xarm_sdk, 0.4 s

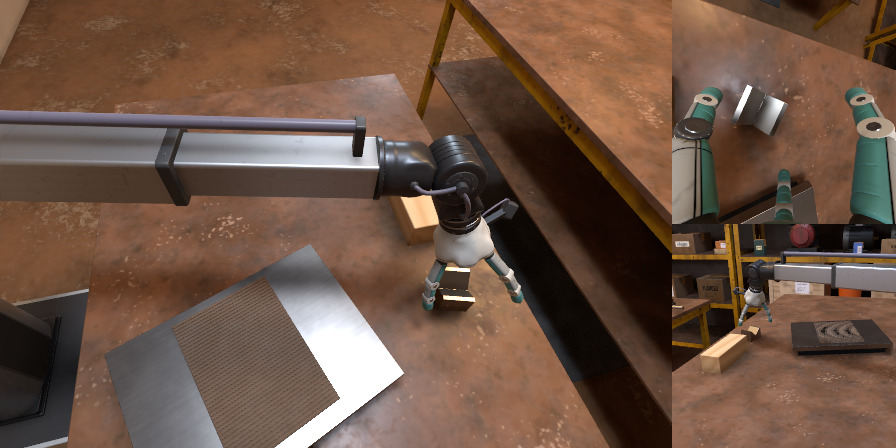R 990 -277 110, 29 -28 -91, -35 -92 17, 142, tips 0 -82 147, 71 41 147, -71 41 147. Camera 673 -483 677, 17 54 -82, 97 -24 4
arm.set_servo_cartesian([990.0, -276.6, 109.6, 169.4, -21.6, -16.7])
arm.set_gripper_position(850)
arm.move_thumb(0.0, -82.0, 147.1)
arm.move_index(70.6, 40.8, 147.0)
arm.move_middle(-71.4, 41.3, 146.8)

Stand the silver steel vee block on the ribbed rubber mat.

arm.set_servo_cartesian([989.9, -275.9, 59.8, 169.9, -20.7, -16.9])
arm.move_thumb(0.0, -81.9, 147.2)
arm.move_index(70.6, 40.7, 147.1)
arm.move_middle(-71.2, 41.3, 146.9)
